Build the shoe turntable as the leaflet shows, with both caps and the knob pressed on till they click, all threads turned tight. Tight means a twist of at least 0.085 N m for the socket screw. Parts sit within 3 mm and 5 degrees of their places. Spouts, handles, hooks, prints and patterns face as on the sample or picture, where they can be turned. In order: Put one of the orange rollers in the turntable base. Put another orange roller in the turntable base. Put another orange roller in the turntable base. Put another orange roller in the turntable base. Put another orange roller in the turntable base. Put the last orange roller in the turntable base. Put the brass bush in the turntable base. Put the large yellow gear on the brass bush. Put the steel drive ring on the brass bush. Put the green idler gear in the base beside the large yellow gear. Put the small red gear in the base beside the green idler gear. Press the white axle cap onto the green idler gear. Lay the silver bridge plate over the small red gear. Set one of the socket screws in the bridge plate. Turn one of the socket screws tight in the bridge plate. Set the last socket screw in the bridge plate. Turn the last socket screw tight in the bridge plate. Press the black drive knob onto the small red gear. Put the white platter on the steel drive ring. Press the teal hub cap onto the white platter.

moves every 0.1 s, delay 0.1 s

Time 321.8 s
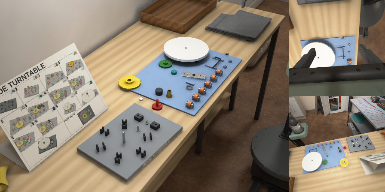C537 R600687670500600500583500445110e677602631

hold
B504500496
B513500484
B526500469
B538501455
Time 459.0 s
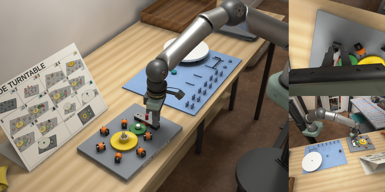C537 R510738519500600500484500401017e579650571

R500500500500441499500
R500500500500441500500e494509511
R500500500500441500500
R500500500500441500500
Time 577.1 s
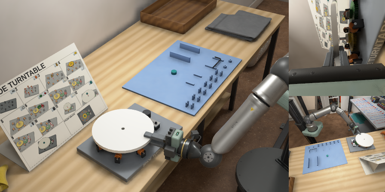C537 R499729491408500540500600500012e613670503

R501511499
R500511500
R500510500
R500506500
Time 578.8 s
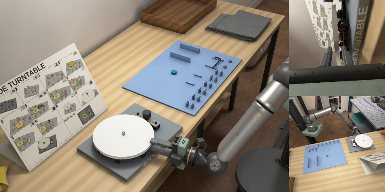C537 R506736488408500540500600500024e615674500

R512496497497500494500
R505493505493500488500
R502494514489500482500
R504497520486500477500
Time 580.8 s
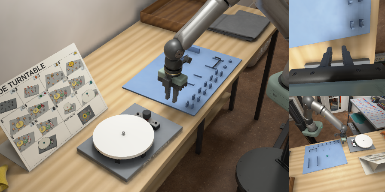C537 R526737555498600500576502435024e595628583

R506500554499507509500
R505500554498507511500
R505500554496506511500
R505499553494506511500
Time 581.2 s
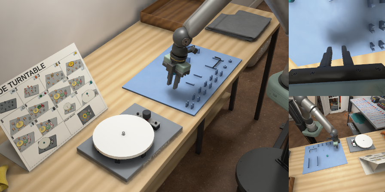C537 R528737579484599498568510427024e604621592

R505499552492505510500
R506500551490504509500
R506502550487504507500
R506504545487503505500e522518562
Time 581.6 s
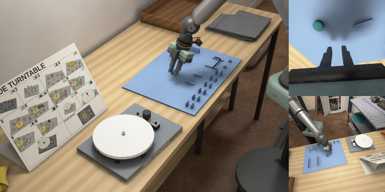C537 R530737602470594486561508421024e613619610

R504507533490501503500
R503510520494501501500
R501508509
hold
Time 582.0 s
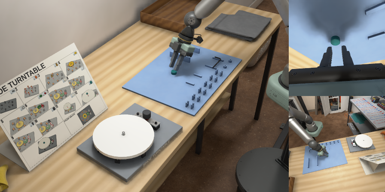C537 R531740614466591475559500419024e619627630

hold
hold
R500500500500500500514
hold
hold
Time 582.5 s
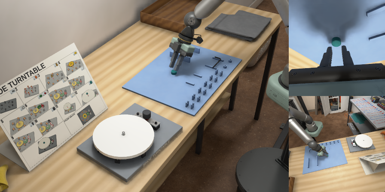C537 R531741615466591475559500419032e619627631

hold
R500504500
R500510500
R500513500
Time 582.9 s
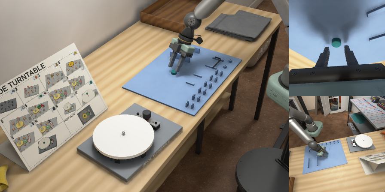C537 R531742615466591475559500419038e619628631

R500511499
R500508500
hold
hold
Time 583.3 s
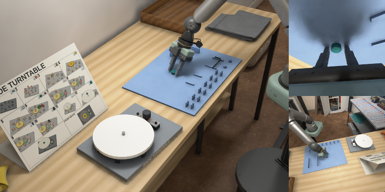C537 R531746615466591475559500419038e617630633

hold
R500500500500500500462
hold
hold
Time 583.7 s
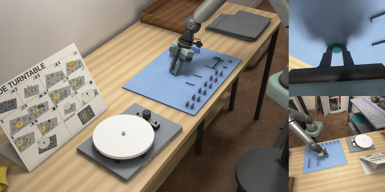C537 R531746615466591475559500419025e617630633

hold
R500498500
R500488499
R498477495
R493470484
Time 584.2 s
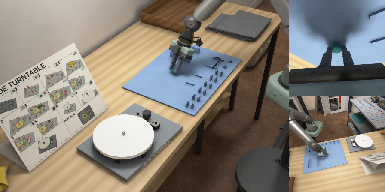C537 R531742614466591475559500419025e618629632

R487468473
R482473463500501500500
R479480457
R477486454
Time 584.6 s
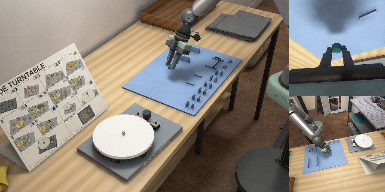C537 R525730601466591475558500418025e618622623

R478490453500501500500
R477493453
R477495452500501501500
R477498452
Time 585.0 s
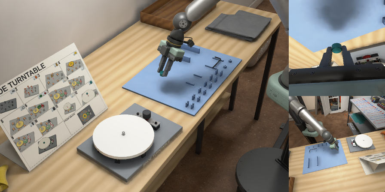C537 R516726580466591476557500418025e610621610

R477498452500501500500
R477499452500501500500
R477500452500502500500
R477499452
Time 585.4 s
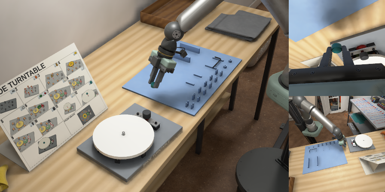C537 R506725559465591476556500417025e601624597

R477499452
R477499452500501501500
R477500452
R478500452500501500500
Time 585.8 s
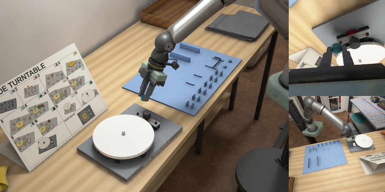C537 R496725537465591477554500416025e593630582

R477499453
R477499453500501501500
R477500453500501501500
R478502454500501500500
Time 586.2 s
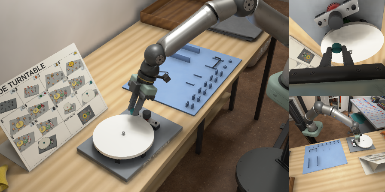C537 R487725516464591478553500415025e586640568

R480505458
R486508470500501501500
R491510482
R496506492
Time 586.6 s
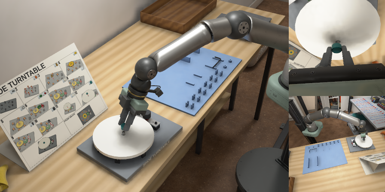C537 R480728500464591479552500415025e580655554

hold
hold
hold
R499505501499500500500
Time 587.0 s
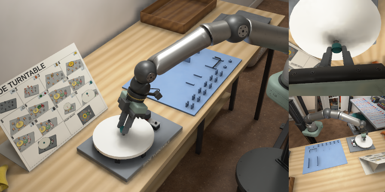C537 R479729499464591478552500415025e579657553

R499510501
R500511501
R500508500
R499506500
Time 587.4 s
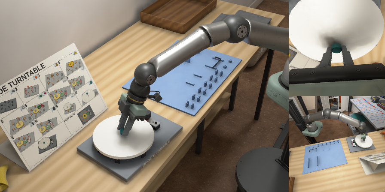C537 R479732499464591478552500415025e579658553

hold
hold
R499506499
R498511499
R498515498
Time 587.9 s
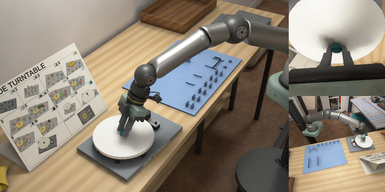C537 R479733499463590477552500415025e578659553

R497519498
R497520498
hold
hold
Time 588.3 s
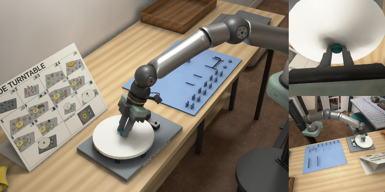C537 R479733499463590477552500414025e578659553

hold
R499509499
R500501500
R500499500
hold
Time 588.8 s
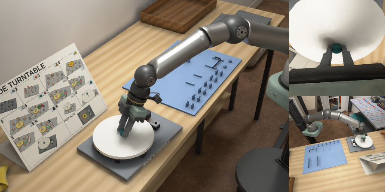C537 R479733499463590478552500414025e578659553

R500499500
hold
R500499500500500500525
hold
hold
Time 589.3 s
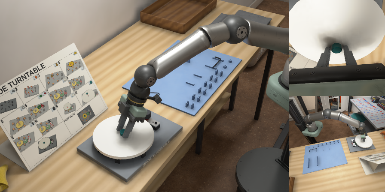C537 R479733499463590478552500414048e578659553

hold
R501499501
R504489502501500499500
R508478504502500497500
R520469508503501494500e509478507
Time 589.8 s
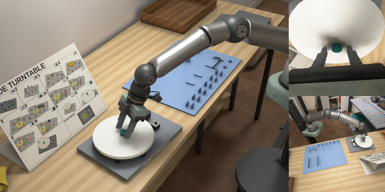C537 R480731499464591478552500414050e579657553

R532467513504501491500
R539465517506501490500
R542467518507502489500
R542470518506502489500
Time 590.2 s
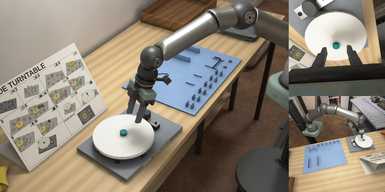C537 R492717505474595485551500414050e585645557

R539473517505501490500
R531483513504501493500
R522492509502501496500
R511498505
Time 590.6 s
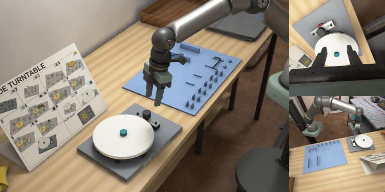C537 R508705512486599493549500413050e594632560

hold
hold
hold
hold
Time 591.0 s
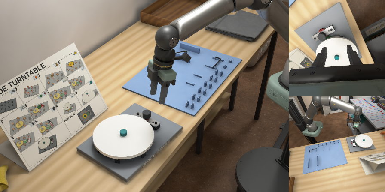C537 R510705513488599493548500412050e595630561

hold
hold
hold
hold
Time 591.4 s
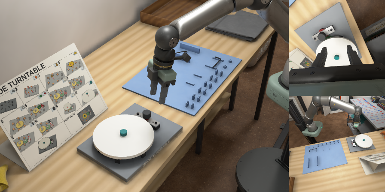C537 R510705513488599493548500412050e595630561

hold
hold
hold
hold
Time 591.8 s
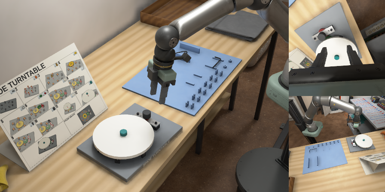C537 R510705513488599493548500412050e595630561

done
